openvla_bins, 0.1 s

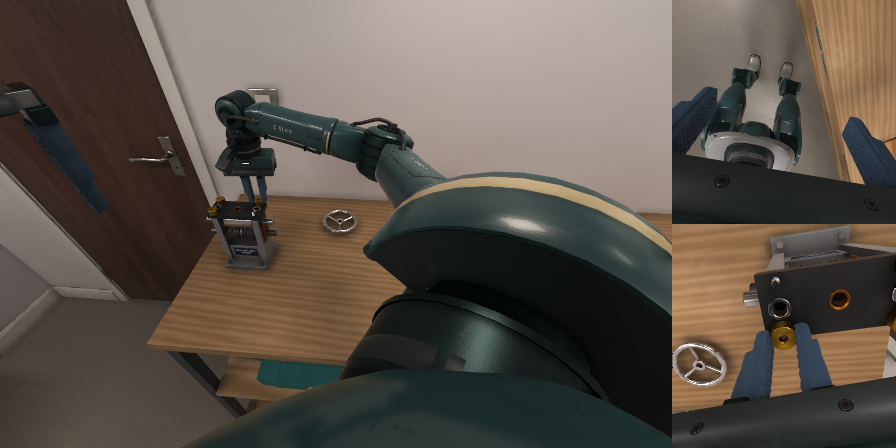R -196 -67 640, -1 75 66, -100 0 -1, 21. L -242 9 180, 0 75 66, 58 -54 61, 110. Base. Head -54 41. Camera 571, 0 -75 -66

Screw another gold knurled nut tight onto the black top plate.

128 128 128 126 159 155 22 128 128 128 128 128 128 255 128 128 128 128 128
